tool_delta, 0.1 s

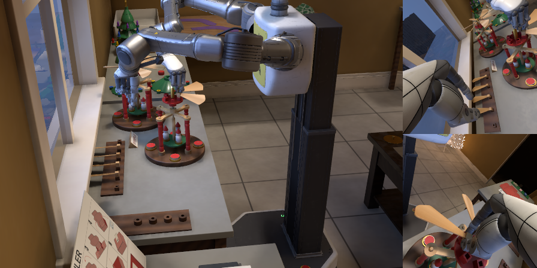R -103 737 1789, 4 100 0, 54 -2 -84, 2, tips 17 38 134, 17 64 135, 7 49 68, -11 47 60. L -244 643 1470, 0 100 0, 45 0 -89, 9, tips 15 -32 135, 16 -68 135, 7 -47 80, -11 -43 71. Base. Camera 1015, -1 47 89, 100 2 0

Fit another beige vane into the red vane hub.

R500500499500500500501t500499500i500501500m500500500r500499500 L500500500500500500501t500500500i500499500m500500500r500500500 B500500500
